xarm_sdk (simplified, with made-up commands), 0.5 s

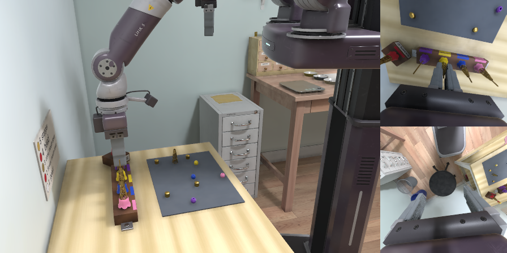R 322 -138 330, 0 0 -100, 0 100 0, 94. L 518 331 83, -1 0 -100, -34 94 0, 12. Base. Camera 285 980 431, 9 -92 -37, -100 -9 -2
right.set_servo_cartesian([321.6, -137.9, 330.5, -180.0, -0.1, 180.0])
right.set_gripper_position(850)
left.set_servo_cartesian([517.7, 331.1, 82.6, 180.0, -0.5, -160.4])
left.set_gripper_position(106)
base.move(0.0, 0.0, 0.0)

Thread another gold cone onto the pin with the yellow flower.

right.set_servo_cartesian([321.7, -137.9, 330.4, -180.0, -0.1, 180.0])
left.set_servo_cartesian([517.9, 331.0, 75.5, 180.0, -0.3, -160.4])
left.set_gripper_position(91)
base.move(-0.3, 0.0, 0.0)
